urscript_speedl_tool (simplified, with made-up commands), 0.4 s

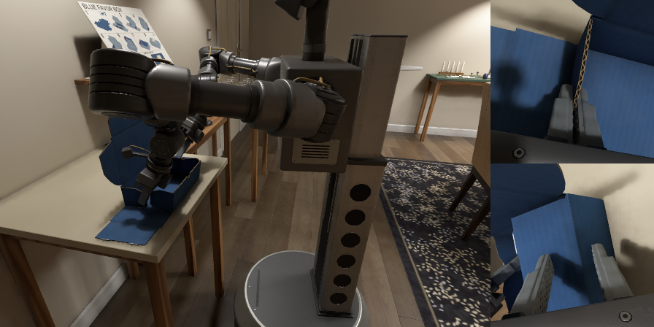R -241 399 923, -52 71 -48, 15 63 76, 41. L -292 449 703, -45 89 8, 17 0 98, 3. Base. Camera 1242, 0 43 90, 100 -1 0

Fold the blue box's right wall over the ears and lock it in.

right: speedl(in_tool([0.004, -0.010, 0.037, -0.54, 0.16, -0.27]), a=5)
right: rq_move(160)
left: speedl(in_tool([0.000, 0.000, 0.000, 0.00, 0.00, 0.00]), a=5)
left: rq_move(253)
set_base([0.000, 0.000, -0.002])
